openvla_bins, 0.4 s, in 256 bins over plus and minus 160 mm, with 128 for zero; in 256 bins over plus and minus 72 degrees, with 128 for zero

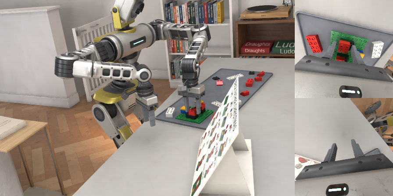R 8 94 1428, 13 92 38, -46 -29 84, 46. L 202 54 1544, 13 92 38, -79 -14 60, 46. Base. Camera 717, -13 -91 -38

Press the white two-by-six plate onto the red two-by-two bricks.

128 128 128 128 128 128 106 129 104 125 128 129 128 108 128 128 128
